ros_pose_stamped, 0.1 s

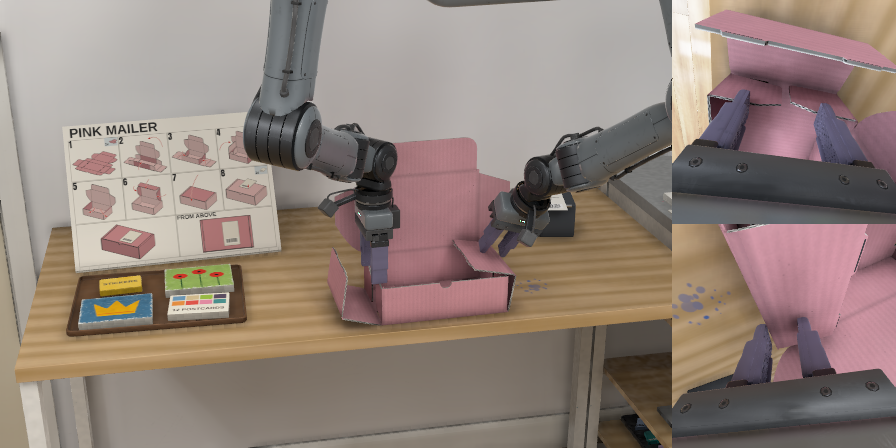R 284 -121 832, 52 26 -82, 2 95 32, 30. L 274 114 820, 0 0 -100, 100 -2 0, 70. Base. Camera -1366 534 1585, 91 -19 -37, -22 -98 -2
right_pose: {position: {x: 0.2840, y: -0.1205, z: 0.8323}, orientation: {x: 0.052, y: 0.952, z: 0.152, w: 0.262}}
right_gripper: {position: 0.0300}
left_pose: {position: {x: 0.2741, y: 0.1140, z: 0.8203}, orientation: {x: 0.715, y: 0.699, z: 0.001, w: 0.000}}
left_gripper: {position: 0.0704}
base: {forward: 0.0000, left: 0.0000, turn_left: 0.000}

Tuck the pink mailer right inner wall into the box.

right_pose: {position: {x: 0.2820, y: -0.1133, z: 0.8127}, orientation: {x: 0.032, y: 0.961, z: 0.079, w: 0.263}}
right_gripper: {position: 0.0303}
left_pose: {position: {x: 0.2721, y: 0.1161, z: 0.8190}, orientation: {x: 0.715, y: 0.699, z: -0.001, w: -0.001}}
left_gripper: {position: 0.0701}
base: {forward: 0.0000, left: 0.0001, turn_left: 0.000}
